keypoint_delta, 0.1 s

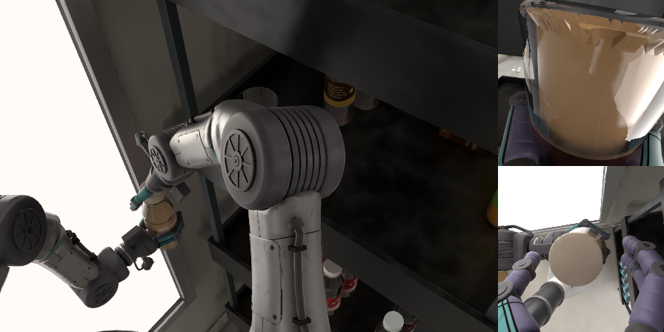R -187 618 448, -41 87 27, 68 10 73, 64, tips 0 -38 96, 8 37 97, -8 37 97. L -174 715 470, 71 0 71, -71 1 71, 11, tips 0 15 93, 8 -7 92, -8 -8 92. Camera 1771, -5 78 62, 100 7 0

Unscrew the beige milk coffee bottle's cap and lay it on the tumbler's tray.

R480481513530518490544521460t500502500i500500500m500500500 L500499500508501492492501508t500471480i500516493m500515494
